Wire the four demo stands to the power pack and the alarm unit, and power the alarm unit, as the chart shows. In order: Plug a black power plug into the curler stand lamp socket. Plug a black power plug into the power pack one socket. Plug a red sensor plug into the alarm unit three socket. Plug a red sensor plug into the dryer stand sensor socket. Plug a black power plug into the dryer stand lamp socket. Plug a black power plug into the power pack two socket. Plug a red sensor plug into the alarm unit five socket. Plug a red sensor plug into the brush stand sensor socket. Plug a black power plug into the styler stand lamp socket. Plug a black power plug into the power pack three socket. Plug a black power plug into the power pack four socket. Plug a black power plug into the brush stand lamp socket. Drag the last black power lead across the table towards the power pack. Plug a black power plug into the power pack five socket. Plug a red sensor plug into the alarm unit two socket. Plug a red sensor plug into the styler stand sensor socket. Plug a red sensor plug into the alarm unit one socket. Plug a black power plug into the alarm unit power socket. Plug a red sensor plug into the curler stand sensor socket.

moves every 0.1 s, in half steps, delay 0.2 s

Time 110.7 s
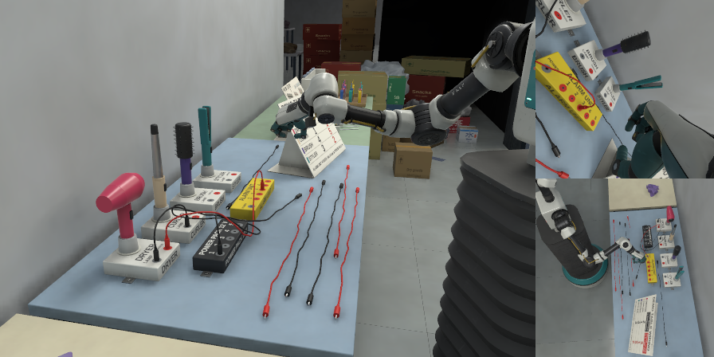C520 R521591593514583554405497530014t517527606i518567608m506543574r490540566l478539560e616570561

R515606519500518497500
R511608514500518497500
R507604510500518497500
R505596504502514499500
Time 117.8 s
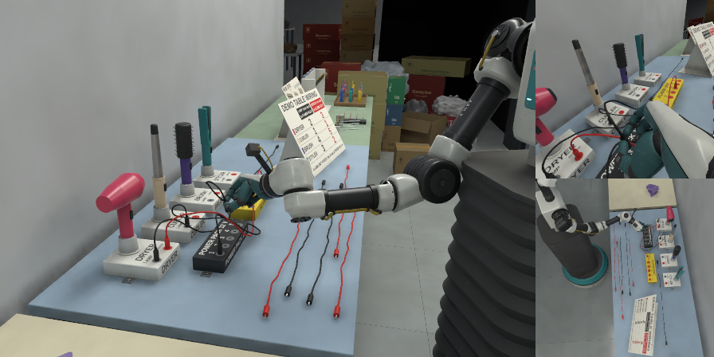C520 R474608503426567498492493599002t518534607i518557608m507545563r490543556l478542551e592582486

R498556491493506510500t501509495i502491495
R502542496496502505500t501508496i502493496
R502526499
hold
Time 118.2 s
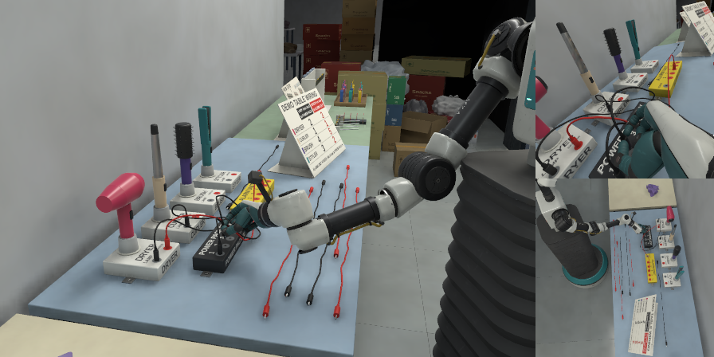C520 R473623500420560499497498600002t518534606i519557608m507545563r490543556l478542551e589581487

hold
hold
hold
R500498500
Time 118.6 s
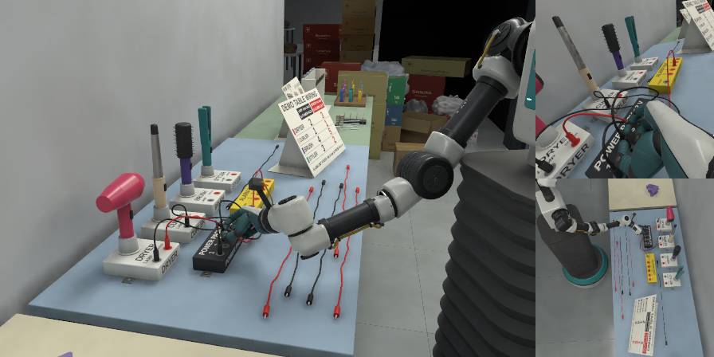C520 R473625501420560499497498600002t518534606i520557608m507545563r490543556l478542551e588580487

R497502502
R497504502
R498506501i500492496
R503508500
R503506500
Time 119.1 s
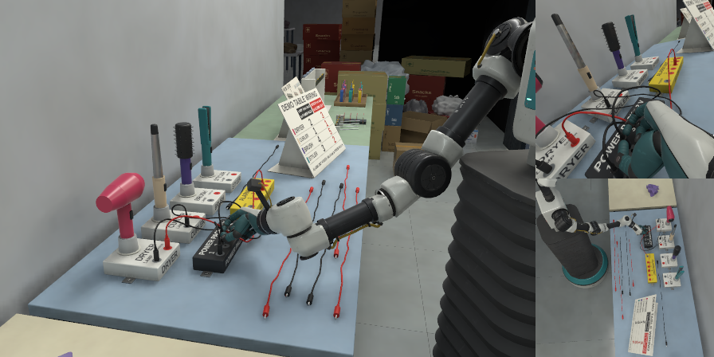C520 R472626501420560499497498600002t518534606i520557608m507545563r490543556l478542551e587580488

R504508499t501510495i502491495
Rt500512494i502489494
Rt500514493i502488493
R504504499t500515492i503486492
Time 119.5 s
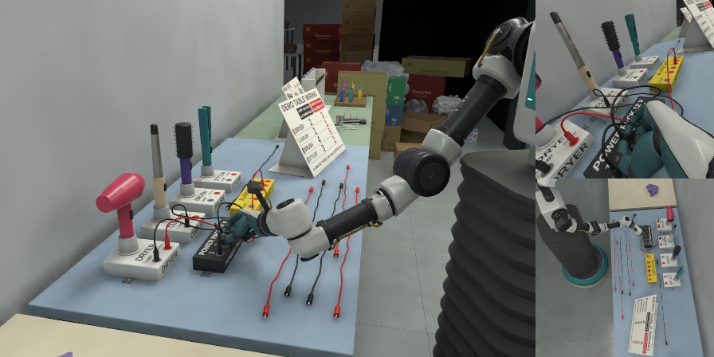C520 R472627501420560499497498600002t519534606i518557608m507545563r490543556l478542551e586579488

Rt500517490i502485490
Rt501517490i500484490
hold
Ri503483489
